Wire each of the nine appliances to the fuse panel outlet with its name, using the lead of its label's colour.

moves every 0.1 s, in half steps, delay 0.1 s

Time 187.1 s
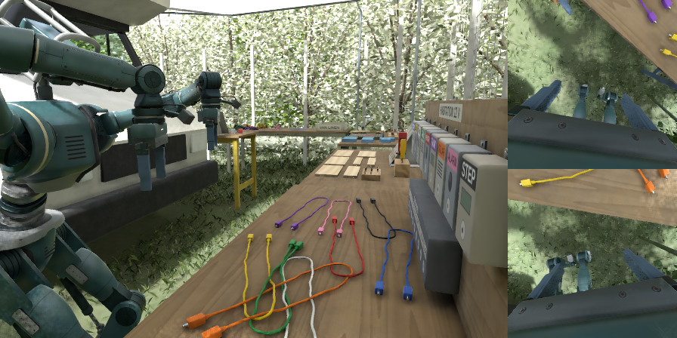C511 R447545433501600500502500400110e386477391 L466538541501600500503500400110e420502597

hold
R500494500 L500494500
R500482500e500482500 L500482500e500482500
R500466500e500464500 L500466500e500464500
R500452500e500454500 L500452500e500454500
R500446500e498454500 L500446500e500452498
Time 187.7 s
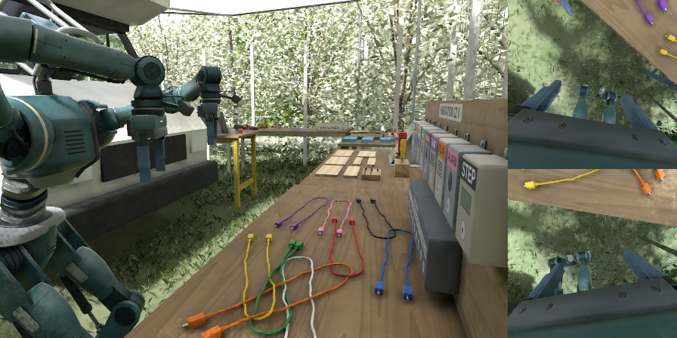C511 R447539433501600500502500400110e386473391 L466532541501600500503500400110e420498597

R500452500e498456500 L500452500e500456498
R500458500e500458500 L500460500e500460500
R500462500e500460500 L500462500e500460500
R500468500e502462500 L500468500e500462502
R500482500e504472500 L500482500e500474502
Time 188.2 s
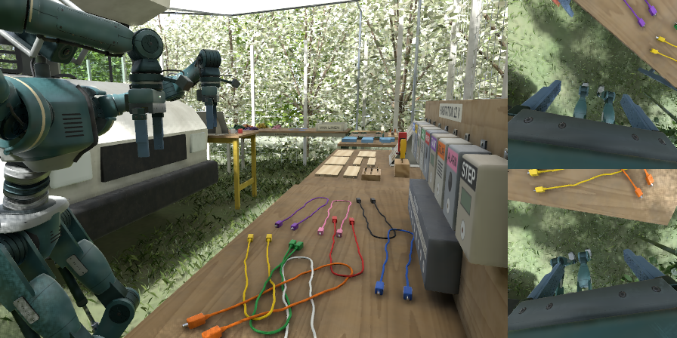C511 R447527433501600500502500400110e386461391 L466520541501600500503500400110e420486597

R500496500 L500496500
hold
hold
hold
hold
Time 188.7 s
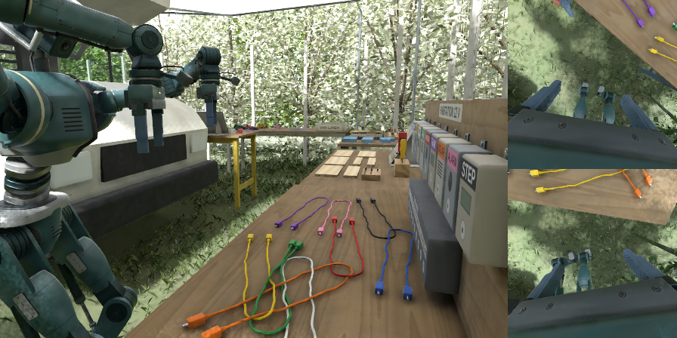C511 R447526433501600500502500400110e386457391 L466518541501600500503500400110e420483597

L500500498
L500502494496500500500
L497504484492498500500
L495508476486496501500
L495510466482494503500
L492510456476492505500e500510504
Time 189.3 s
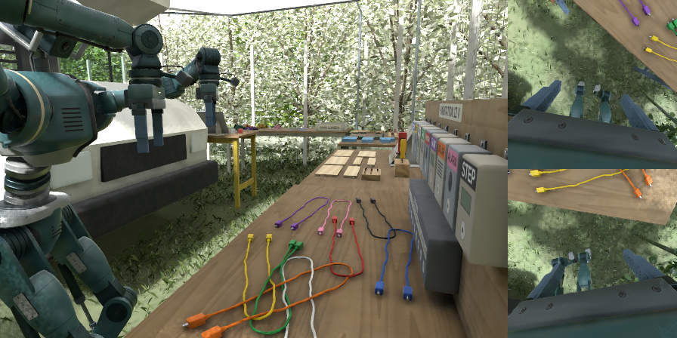C511 R447525433501600500502500400110e386457391 L466519537501600494504494400110e420484598

L490510446472490505500e500514506
L488506440466488505500e500518508
L483502433462484509500e498524512
L481498427458482514500e500522508
L479490423455480518500e500526508
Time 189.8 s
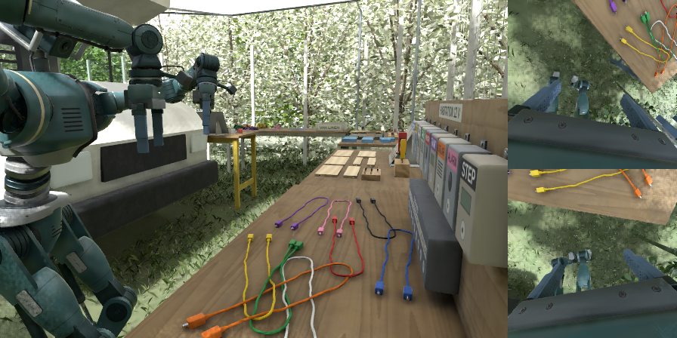C511 R447525433501600500502500400110e386457391 L463521522497594466516467407110e421489599

L477480421449476522500e498532512
L477468423445472528500e497532514
L479456427445470532500e496534512
L481446431443468538500e495534514
L488436440442466546500e493540516
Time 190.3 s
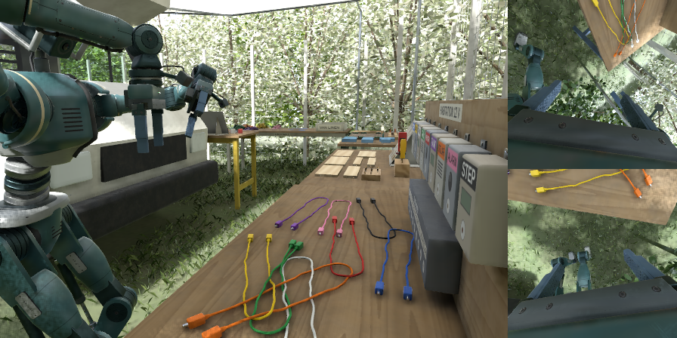C511 R447526433501600500502500400110e386458391 L457513499492562422550435443110e420498603

L496428452440466552500e493540514
L507424466440466556500e491540514
L517422481440464562500e489542514
L528424499439464568500e487544515
L541432514439464572500
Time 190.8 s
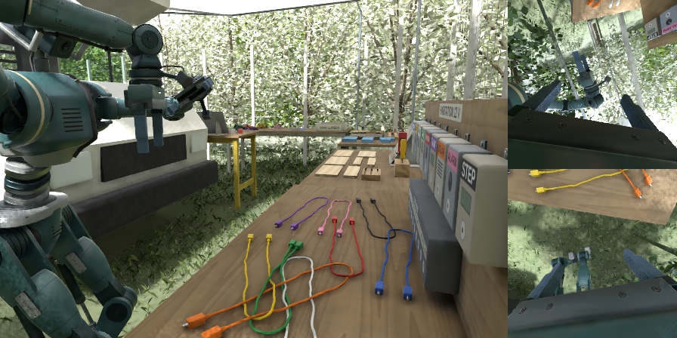C511 R447525433501600500502500400110e386457391 L457495490502514401588452495110e418507606

L551446530441466576500
L560460544441466578500
L566480555443466580500
L567500565443466582500
L565522574443466582500
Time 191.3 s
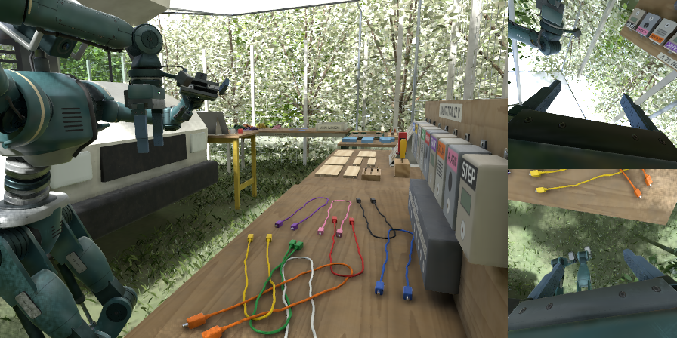C511 R447525433501600500502500400110e386457391 L471483499541473413590530532110e413517610

L561544580447466580500
L551562582449466578500
L539578583451464576500
L527592579455464574500e476524513
L515600575457464574500
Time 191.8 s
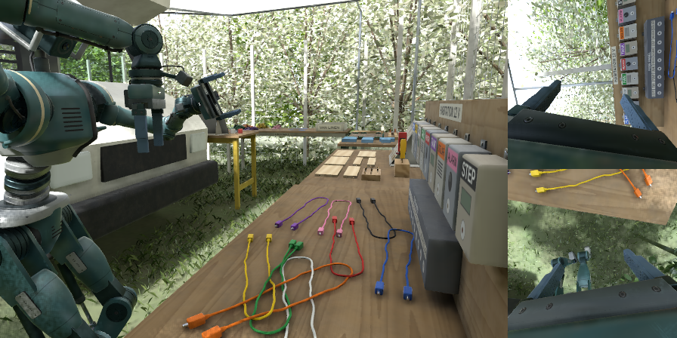C511 R447525433501600500502500400110e386457391 L486498523585487449523596515110e405528615

L503612572451462578500
L490616562443462580500
L482618553439460580500
L472612543441460576500
L461602534447460570500
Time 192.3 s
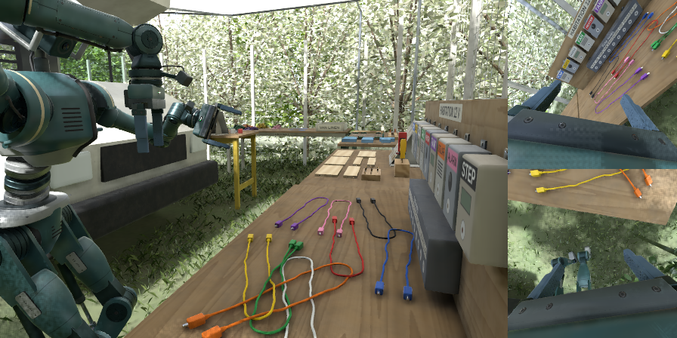C511 R447525433501600500502500400110e386457391 L485526539591531474461586467110e400535615

L451592526455462566500
L447582520462464562500
L445570518470466555500
L447558514476470547500
L448548510480472543500
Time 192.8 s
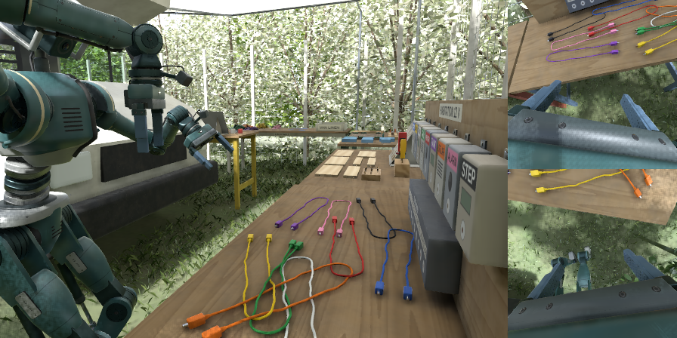C511 R447525433501600500502500400110e386457391 L470552546565573481446528420110e396543614

L452540508483476537500
L460530508489480530500
L468524507493486524500
L476516505495490516500
L484510503496494510500
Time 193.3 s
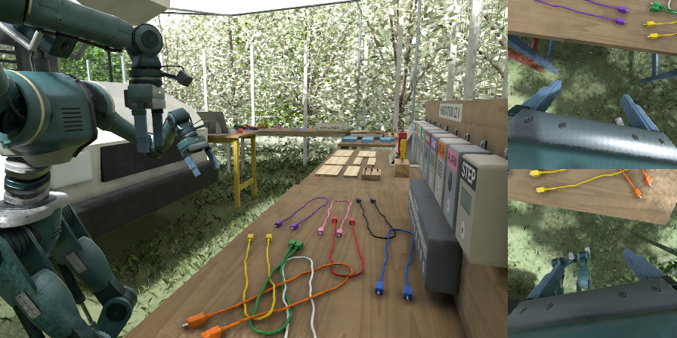C511 R447525433501600500502500400110e386457391 L460560548547586481458504410110e394545613

hold
hold
L500500500
hold
R500502504504504500500
R502502508510508498500
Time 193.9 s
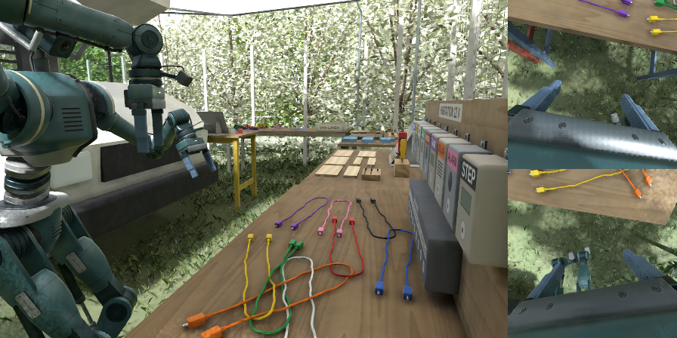C511 R447525433501600501502500400110e386457391 L458562548543588481460500408110e393545613

R505504514516514495500
R505504518520520495500e485508487
R507502524526526495500e481510485
R509500530534532493500e479518479
R513496534542536492500e475522475
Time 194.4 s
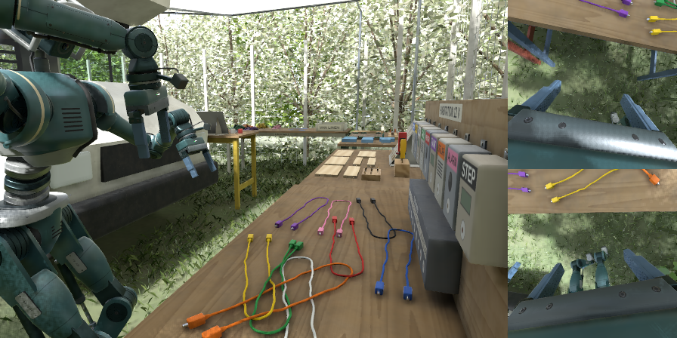C511 R449526439508597522481524405110e382461387 L458562548543588481460500408110e393545613

R517490535546542494500e475526473
R524482539552548496500e473532471
R529474537560554500500e471538471
R533466533566558503500e469544469
R537456527572560505500e469548469
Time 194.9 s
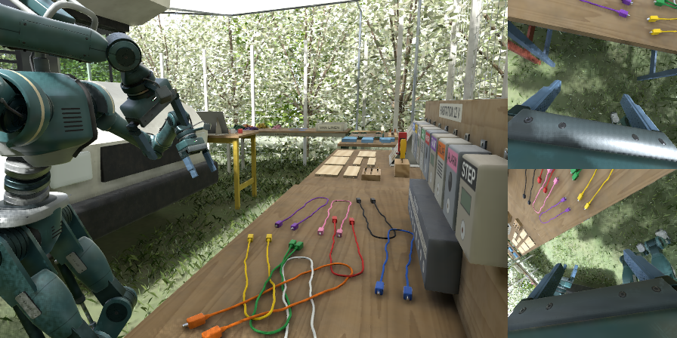C511 R456521449530575560444564447110e375470379 L458562548543588481460500408110e393545613

R541448516578562509500e469552471
R544444504583564515500
R550442488589564519500
R549444472595564522500
R548454456599562528500
